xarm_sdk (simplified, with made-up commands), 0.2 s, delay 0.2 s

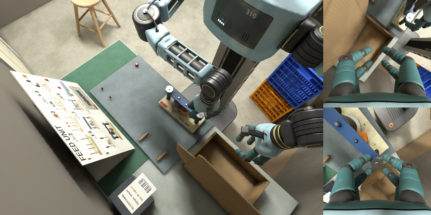R 361 114 129, 0 0 -100, -79 61 0, 23, tips 19 -19 131, 19 20 131, -19 20 131, -19 -20 131. L 396 293 247, 13 -20 -97, -82 -57 1, 21, tips 19 18 131, 19 -19 131, -19 -18 131, -19 18 131. Base. Camera 673 217 847, -28 -28 -92, -73 69 1
right.set_servo_cartesian([360.6, 114.4, 129.1, -179.9, 0.0, -127.9])
right.set_gripper_position(172)
right.move_thumb(18.9, -19.3, 131.2)
right.move_index(18.6, 19.5, 131.0)
right.move_middle(-18.6, 19.9, 131.3)
right.move_ring(-18.6, -20.3, 130.8)
left.set_servo_cartesian([396.0, 292.8, 247.2, 179.6, -14.0, -54.8])
left.set_gripper_position(158)
left.move_thumb(18.6, 18.4, 131.1)
left.move_index(18.6, -18.6, 131.0)
left.move_middle(-18.6, -18.5, 130.7)
left.move_ring(-18.6, 18.3, 131.0)
base.move(0.0, 0.0, 0.0)

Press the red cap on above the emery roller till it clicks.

right.set_servo_cartesian([361.3, 112.1, 143.9, -179.9, 0.0, -127.9])
right.set_gripper_position(176)
right.move_thumb(18.9, -20.4, 131.2)
right.move_index(18.6, 19.7, 131.0)
right.move_middle(-18.6, 19.6, 131.2)
right.move_ring(-18.6, -19.9, 130.8)
left.set_servo_cartesian([396.1, 292.5, 247.3, 179.6, -14.0, -54.8])
left.set_gripper_position(156)
left.move_thumb(18.5, 18.2, 131.3)
left.move_index(18.6, -18.0, 130.9)
left.move_middle(-18.6, -18.9, 130.9)
left.move_ring(-18.6, 18.3, 131.1)
base.move(0.1, 0.0, 0.0)
